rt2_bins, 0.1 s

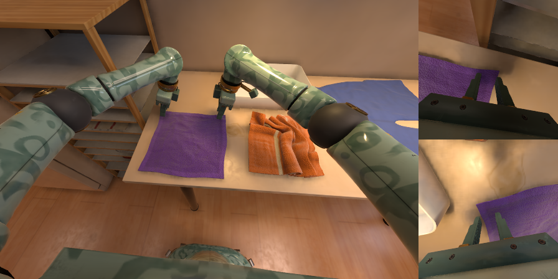R 640 2 40, 0 19 -98, -100 -2 0, 32. L 642 233 33, -2 33 -94, 100 4 -1, 32. Base. Head 5 55. Camera 211 6 463, 57 5 -82, 9 -100 0

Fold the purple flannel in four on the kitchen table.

0 128 128 127 128 128 128 182 128 128 127 128 128 128 181 128 128 128 128 128
